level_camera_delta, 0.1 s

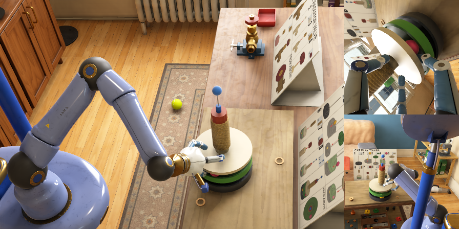R -33 1178 945, 52 63 58, -85 40 34, 60, tips 0 -38 147, 33 19 147, -33 19 146. Base. Camera 1311, -9 71 70, 99 13 0

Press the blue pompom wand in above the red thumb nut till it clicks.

R501501499500497500501t500500500i500500500m500500500 B500500500
